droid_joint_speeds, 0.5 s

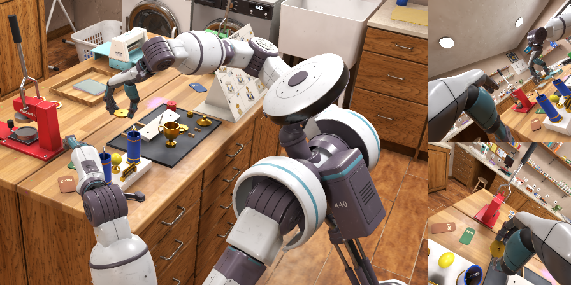R joints 139 27 -81 103 70 -87 67, 758 63 191, 1 0 -100, 99 16 1, 41, tips 21 27 153, 34 89 154, 9 88 154. L joints 38 46 47 134 85 -67 -5, 565 431 222, 69 -31 -66, -60 28 -75, 119, tips 21 14 152, 30 -130 154, 6 -130 154. Torso joints 283. Base. Camera -403 1302 1081, 47 -73 -51, -81 -58 8

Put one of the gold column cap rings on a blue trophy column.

[0.09, -0.36, -0.01, -0.04, 0.03, -0.12, 0.30, 0.78, 0.000, 0.000, 0.000, 0.000, 0.000, 0.000, 0.000, 0.000, 0.000, 0.00, -0.01, 0.00, 0.00, 0.00, 0.00, -0.01, 0.00, 0.000, 0.000, 0.000, 0.000, 0.000, 0.000, 0.000, 0.000, 0.000, 0.002, 0.000, 0.000, 0.000]
